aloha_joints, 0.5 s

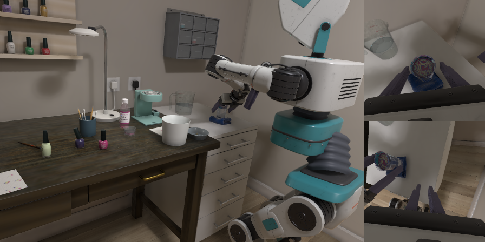R joints 54 48 -36 85 -101 99 24, 530 -291 62, 9 33 -94, 4 -94 -33, 24. L joints 93 -1 -114 83 -138 53 -91, 592 -129 40, 69 -28 -67, -38 -92 0, 95. Torso joints 245. Camera -371 1031 438, 71 -63 -31, -64 -76 10
[1.627, -0.023, -1.985, 1.454, -2.406, 0.924, -1.583, 0.75, 0.943, 0.829, -0.632, 1.489, -1.769, 1.721, 0.415, 0.19, 0.245]

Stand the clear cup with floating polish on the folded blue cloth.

[1.713, 0.042, -1.949, 1.644, -2.369, 1.024, -1.545, 0.75, 0.942, 0.829, -0.632, 1.489, -1.769, 1.721, 0.415, 0.19, 0.245]
